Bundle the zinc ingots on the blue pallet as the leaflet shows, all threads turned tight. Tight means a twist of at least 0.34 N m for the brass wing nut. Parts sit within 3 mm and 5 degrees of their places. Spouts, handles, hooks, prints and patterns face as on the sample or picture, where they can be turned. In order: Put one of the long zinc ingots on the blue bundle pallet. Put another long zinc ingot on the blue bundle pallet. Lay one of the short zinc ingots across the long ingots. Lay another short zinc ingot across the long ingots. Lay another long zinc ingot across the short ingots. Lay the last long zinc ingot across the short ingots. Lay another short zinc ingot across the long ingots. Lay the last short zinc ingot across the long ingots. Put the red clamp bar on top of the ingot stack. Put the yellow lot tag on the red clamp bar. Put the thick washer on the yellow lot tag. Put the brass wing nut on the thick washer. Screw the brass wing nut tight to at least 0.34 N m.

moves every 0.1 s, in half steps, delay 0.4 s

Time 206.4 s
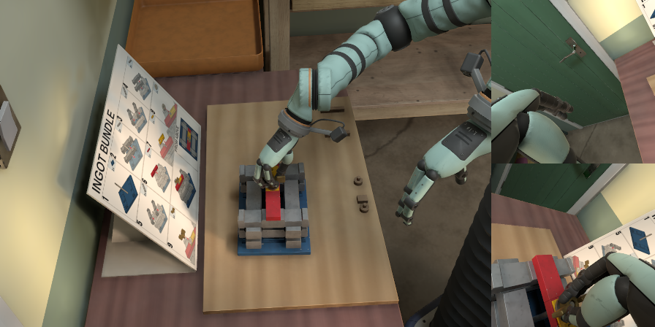C548 R504710421500600499413500451005t505530603i517541603m506555607e570674491 L552644356500600500584500553081t513510603i518411604m503410605e626582318

R501496497503520501500
R501496497502526499500m498475486
R501494497502530499500
R501494497502530499500t522530485m497477488
R501494497503528501500m499478489
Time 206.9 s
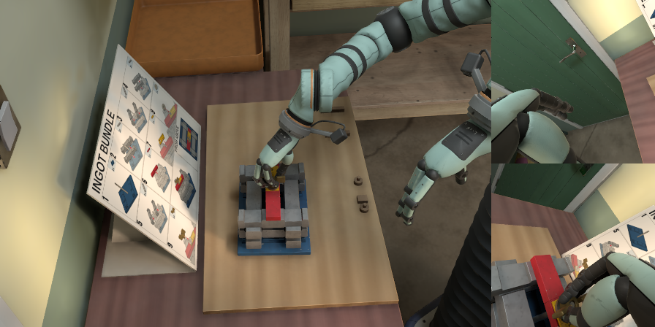C548 R504710421500600500411500454005t504530603i517540603m507555607e570674490 L552644356500600500584500553081t513510603i518411604m503410605e626582318

R501494497503524501500
hold
Ri500497499m501480491
hold
hold
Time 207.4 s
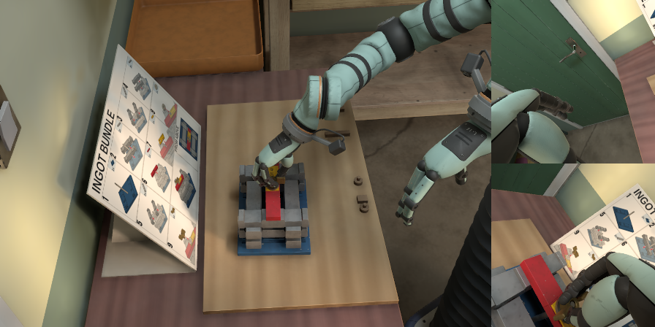C548 R503710421500600500403500476005t503530603i517540603m504555607e571678485 L552644356500600500584500554081t513510603i518411604m503410605e626582318

R500494504502520499500i500491495m504483493
R500494504502534499500
R501494502501526502500t522530485i500495497m503482492
R502496499501512502500m501479490
hold
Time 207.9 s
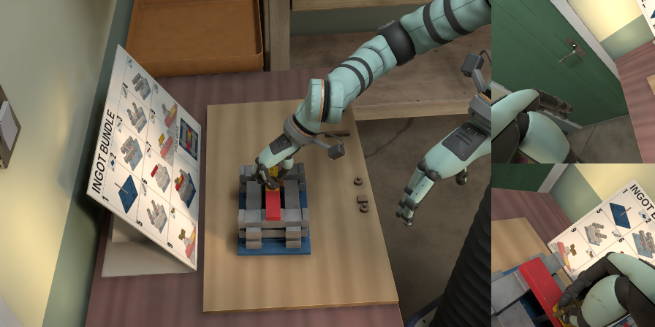C548 R503710420500600500402500479003t504529603i517537602m500554607e571679484 L552644355500600500584500554081t513510603i518411604m503410605e626582318

hold
R501494502502518499500
R500494500502534499500
R498494501502540499500
R498494501500540500500
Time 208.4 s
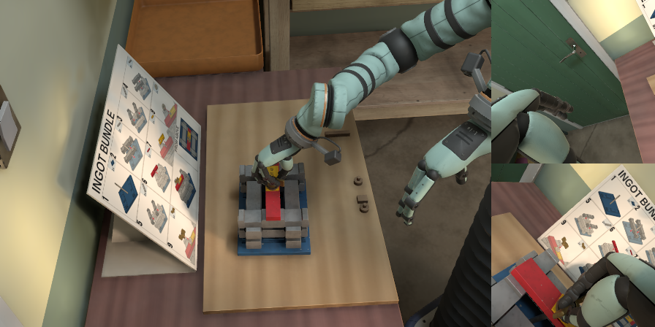C548 R503710421500600500400500493002t504530603i516534600m504555607e571680482 L552644356500600500584500553081t513510603i518411604m503410605e626582318

R498494501502540499500
R500494500502538499500i500499500m499478489
R501496502502526499500i500498499
hold
hold
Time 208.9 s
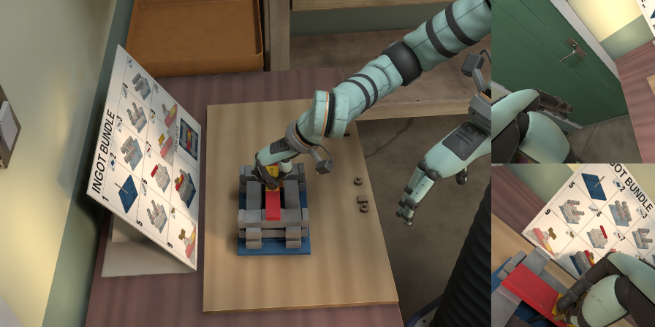C548 R503710421500600499402500521001t502530603i516532599m506555607e572684471 L553644356500600500584500553081t513510603i518411604m503410605e626582318

hold
R501496506504504498500t515515497m499488496
R501496506505502497500t499500500m500499500
R501496506505500497500t500499500i500501501m500501500
R501496506503496496500t500499500i500503501m499502500
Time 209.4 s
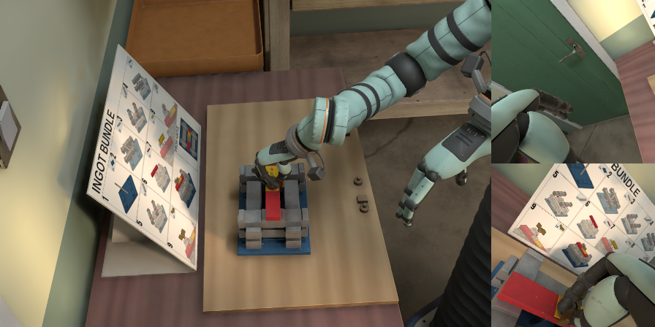C548 R502710420499600498405500531000t498531601i516530598m505556607e573685469 L552644355500600500584500554081t513510603i518411604m503410605e626582318

R501496506501492497500t501499500i500504501m499503500
R502496508502484499500t501498500m499504500
R502496508502474499500t507492501i500516504m499509499
R502496508502466499500t513485502i501524506m499515498
R502496508500462500500t513488502i501528506m497516498e490476547
